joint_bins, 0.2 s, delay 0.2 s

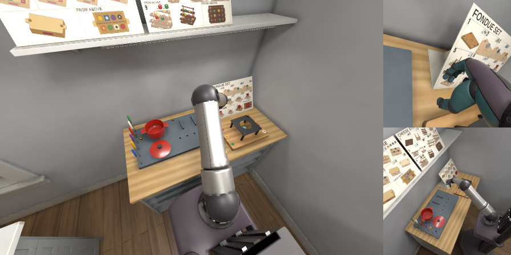R joints 15 58 -30 75 65 20 -46, 641 -355 146, 3 -3 -100, 84 -54 4, 43, tips 14 18 125, 23 75 126, 7 76 125, -10 40 66, -22 39 59. Torso joints 810. Base. Camera 15 122 832, 60 -26 -76, -39 -92 0

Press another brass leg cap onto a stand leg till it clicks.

113 132 127 124 123 129 137 114 128 128 128 128 128 128 128 128 128 128 128 128 128 128 128 128 128 128 128
